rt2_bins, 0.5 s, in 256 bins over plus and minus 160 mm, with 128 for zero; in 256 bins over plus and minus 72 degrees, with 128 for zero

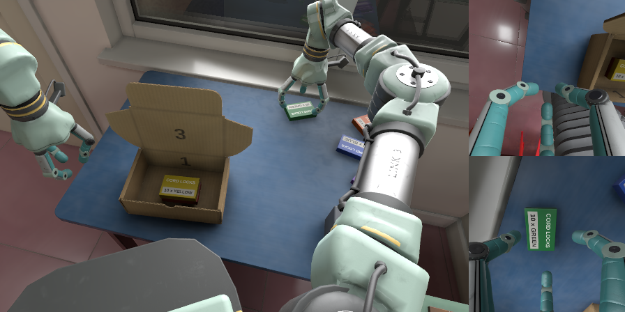R 578 -491 62, 0 1 -100, -84 53 1, 84, tips 0 -50 146, 43 25 146, -43 25 146. L 472 89 135, 0 1 -100, 23 -97 -1, 29, tips 0 23 147, 19 -11 147, -20 -11 146. Base. Camera 65 -124 620, 55 -19 -81, -29 -96 2

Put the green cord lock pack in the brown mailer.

0 130 127 121 128 128 128 103 128 128 128 128 128 128 128 128 128 128 128 128 128 128 128 203 128 128 128 128 128 128 128 128 128 128 128 128
